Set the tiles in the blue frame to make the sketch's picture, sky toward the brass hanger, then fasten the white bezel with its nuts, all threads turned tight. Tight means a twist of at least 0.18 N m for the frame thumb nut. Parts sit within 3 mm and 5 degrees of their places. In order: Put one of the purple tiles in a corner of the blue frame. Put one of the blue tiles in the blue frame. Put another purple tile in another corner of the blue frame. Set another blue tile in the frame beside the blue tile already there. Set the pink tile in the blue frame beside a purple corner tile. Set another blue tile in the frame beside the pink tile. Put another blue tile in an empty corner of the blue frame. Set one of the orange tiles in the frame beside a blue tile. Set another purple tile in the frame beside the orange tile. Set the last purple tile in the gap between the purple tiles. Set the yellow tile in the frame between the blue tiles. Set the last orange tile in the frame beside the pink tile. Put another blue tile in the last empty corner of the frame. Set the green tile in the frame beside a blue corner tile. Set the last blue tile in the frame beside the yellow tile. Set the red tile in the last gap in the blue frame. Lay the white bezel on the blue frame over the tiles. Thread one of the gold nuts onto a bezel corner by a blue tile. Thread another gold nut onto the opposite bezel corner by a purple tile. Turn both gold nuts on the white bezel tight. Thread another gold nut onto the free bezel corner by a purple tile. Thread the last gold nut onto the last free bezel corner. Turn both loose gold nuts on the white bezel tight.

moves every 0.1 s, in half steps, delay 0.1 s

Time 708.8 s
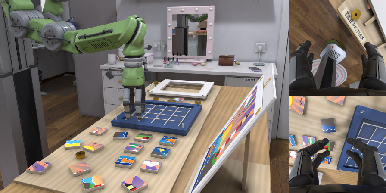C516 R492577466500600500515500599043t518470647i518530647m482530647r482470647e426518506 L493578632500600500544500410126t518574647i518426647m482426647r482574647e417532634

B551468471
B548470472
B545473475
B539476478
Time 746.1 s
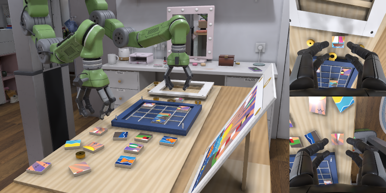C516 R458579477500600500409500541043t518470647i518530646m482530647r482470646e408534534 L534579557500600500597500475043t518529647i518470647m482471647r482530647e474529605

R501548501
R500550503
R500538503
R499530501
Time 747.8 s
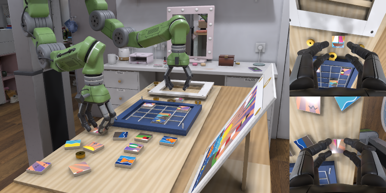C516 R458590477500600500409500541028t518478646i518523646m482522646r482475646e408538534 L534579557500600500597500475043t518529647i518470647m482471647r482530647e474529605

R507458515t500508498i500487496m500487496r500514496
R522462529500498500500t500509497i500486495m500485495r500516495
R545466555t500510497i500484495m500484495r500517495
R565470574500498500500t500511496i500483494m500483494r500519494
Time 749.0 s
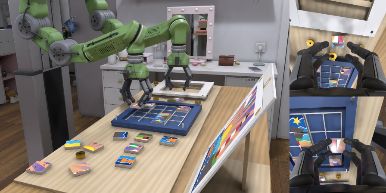C516 R493583517499600499407499537028t518478646i518522646m482522646r482475646e422537539 L534579557500600500597500475043t518529647i518470647m482471647r482530647e474529605

R516506521t500515494i500478491m500477491r500524491
hold
hold
hold
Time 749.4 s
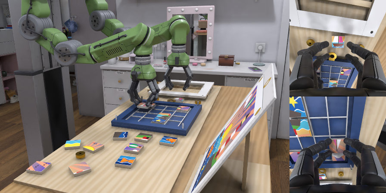C516 R496584521500600500407500536028t518478646i518522646m482522646r482475646e423537540 L534579557500600500597500475043t518529647i518470647m482471647r482530647e474529605

R496502504501498499500 L500524503
R493506504 L503546506500502500500
R494512503 L500550506
R499514501 L499540504
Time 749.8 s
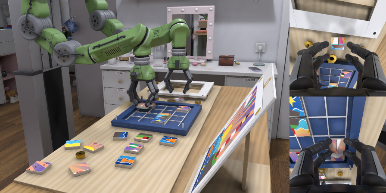C516 R495585521500600501407500536028t518478646i518522646m482522646r482475646e422538540 L534585557500600500596500474043t518529647i518470647m482470647r482530647e474531605

R499514501 L497530503
R499512501 L499522501t500497500i500503500m500503500r500497500
R497508500t500510496i500484494m500484494r500518494 L497512500t500495500i500505500m500505500r500495500
Rt500501499i500496498m500496498r500506498 L499504501t500495500
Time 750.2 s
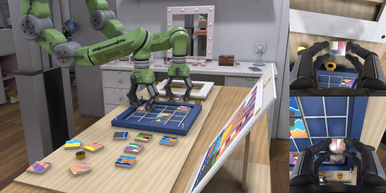C516 R496588521500600500407500536028t518478646i518522646m482522646r482475646e422539540 L534591558500600500596500474041t518528647i518472647m482472647r482528647e474532606

Rt500495501i500504501m500504500r500498500 Lt500495500i500505500m500505500r500495500
R499496501t500494501i500506501m500506500r500497500 Lt500496499i500506499m500506499r500494499
R499486501t500494501i500507501m500507501 Lt500494498i500509498m500509498r500491498
R499474499r500497501 Lt500493498i500511497m500511497r500490497
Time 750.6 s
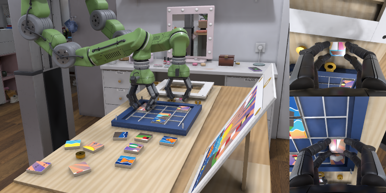C516 R495588521500600500407500536036t518474646i518526646m482525646r482474646e422539540 L534591557500600500596500474033t518524647i518475647m482475647r482524647e474532606

R497470483t500497500i500503500m500504500r500497500 Lt500493498i500510497m500510497r500490497
R495470459m500502500 L499502501i500511497m500511497r500489497
R490470421500498500500 L499496501t500493498i500513496m500513496r500487496
R486472391500496500500r500499500 L499488501i500514496m500514496r500486496
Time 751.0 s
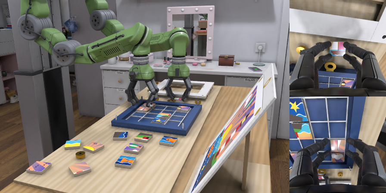C516 R495582515500600501406500535043t518470646i518529647m482530646r482471646e423536537 L534591558500600500596500474028t518521646i518476646m482477646r482523646e474532606

R483482372 L499472501t500491497i500515495m500515495r500484495
R481492364499498501500 L496458499i500517495m500517495r500483495
R481496362497496500500 L484458487t500489497i500518494m500518494r500481494
R483498360 L470464471500502500500t500488496i500519493m500519493r500480493
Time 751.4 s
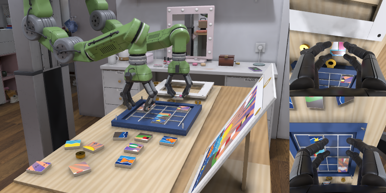C516 R492579488500600501406499533043t518470646i518530647m482530646r482470646e428531526 L534585557500600500597500474028t518521646i518477646m482477646r482524647e473531605

R483498360497498500500 L448468447500504500500
R481498359497496500500 L428468422500506500500t500489496i500517494m500517494r500481493
R483498360 L414480408500506500500t500490496i500516494m500516494r500483494
R483500363499496499500 L408492402500506503500t500491497i500515495m500515495r500484495
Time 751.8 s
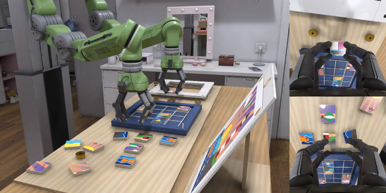C516 R488579458499600501405499531043t518470646i518530647m482530646r482470646e434524508 L522579544501600500596499471028t518521646i518477646m482477646r482524647e468529598

R484510367 L408498402500506503500i500514495m500514495
R484522379496498499500 L410498404499506501500t500492497r500485495
R489520411496498499500 L413512409499506499500
R494512444 L418524418499506499500
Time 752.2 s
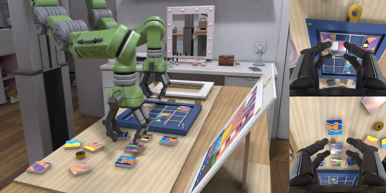C516 R485583430499600502404498529043t518470646i518530647m482530646r482470646e439512490 L503579522500600501594500467028t518521646i518477646m482477646r482524647e462526587

R497504475 L437522439499504501500
L458514462
L481506485497502500500t500491497i500515495m500515495r500484494
hold
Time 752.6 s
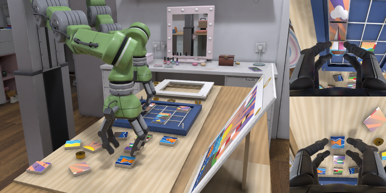C516 R484584425500600501404499529043t518470646i518530647m482530646r482470646e440509487 L491584510500600501593501464028t518521646i518477646m482477646r482524647e459523580

hold
L500498503
hold
hold
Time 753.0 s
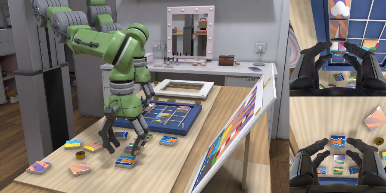C516 R485584425500600501404500529043t518470646i518530647m482530646r482470646e440509487 L491584510500600500593500464028t518521646i518477646m482477646r482524647e459523580

R497496506
hold
R497496509
hold
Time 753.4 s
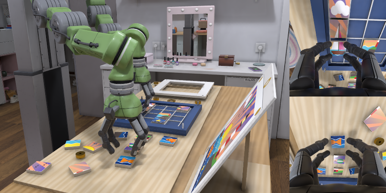C516 R484584425500600501404500529043t518470646i518530647m482530646r482470646e440510488 L491584510500600500593500464028t518521646i518477646m482477646r482524647e459523580

hold
hold
R497518503 L499500504
R497536506499498499500 L499504504
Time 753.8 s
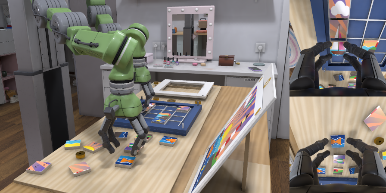C516 R484586425500600501404500529043t518470646i518530647m482530646r482470646e440510487 L491584510500600500593500464028t518521646i518477646m482477646r482524647e459523580

R497534506 L499512504
R497522506t500503500i500497500m500498500r500502500 L499514504
R497510503t500505500i500495500m500495500r500505500 L499514504
L500510503
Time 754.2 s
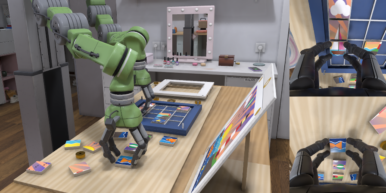C516 R484592425500600500404500528039t518473646i518528647m482528646r482472646e440511487 L491587510500600500593500464028t518521646i518477646m482477646r482524647e459524581

Rt500505500i500499500m500495500r500505500 L499506504t500494498i500510497m500510497r500488496
Rt500505499i500493499m500493499r500506499 L497504503t500501500i500502499m500502499r500497499
R499500504t500505499i500490498m500492498r500508498 L497500503t500506500i500496500m500496500r500503500
Rt500506498i500489497m500491497r500509497 L499496504t500507500i500495500m500495500r500504500
